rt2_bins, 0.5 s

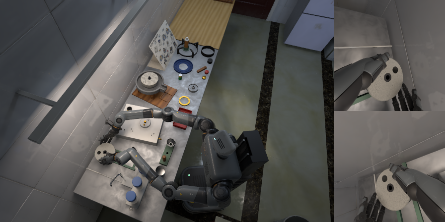R 783 -185 956, 15 94 -29, 59 -32 -74, 33, tips 58 103 74, 34 144 94, 6 160 92, -23 150 89. L 786 -164 953, 39 -87 -31, -48 -48 73, 34, tips 58 -103 74, 34 -146 92, 6 -160 91, -23 -151 86. Base. Camera 404 383 2293, -4 -53 -85, -100 8 0

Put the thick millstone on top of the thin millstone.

0 128 130 128 129 129 130 210 128 128 128 128 128 128 128 123 132 128 126 130 128 129 128 127 127 129 207 128 128 128 127 129 130 128 132 133 128 130 130 128 128 128
